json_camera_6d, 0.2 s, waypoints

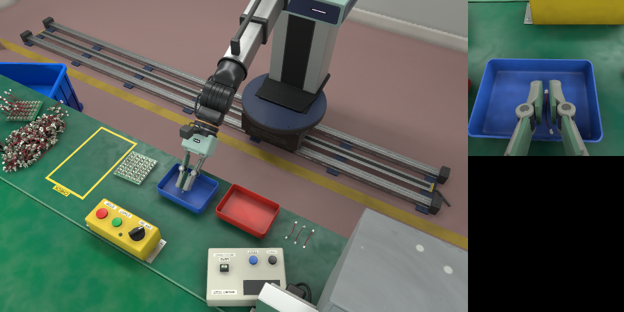R -123 68 923, -36 93 -1, -90 -34 28, 8. Camera 786, 0 -63 -78
{"arm": {"position": [-0.123, 0.068, 0.923], "rotation": [-0.258, -0.108, -0.960, -0.898, -0.340, 0.279], "gripper": 0.008}}

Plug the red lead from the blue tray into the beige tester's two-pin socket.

{"arm": {"position": [-0.123, 0.072, 0.928], "rotation": [-0.258, -0.103, -0.961, -0.898, -0.341, 0.278], "gripper": 0.003}}
